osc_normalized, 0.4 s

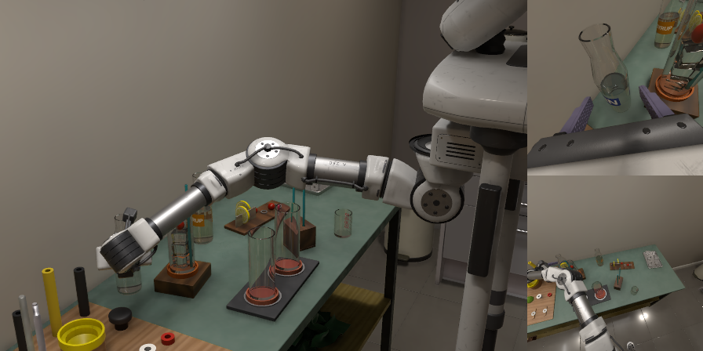R 855 278 954, 54 -64 -54, -77 -64 -1, 82. Base. Camera -40 1275 1701, 44 -81 -39, -88 -47 -1

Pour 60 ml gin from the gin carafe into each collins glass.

[0.143, -0.169, -0.139, 0.000, 0.000, 0.000, -0.49, 0.000, 0.000, 0.000]
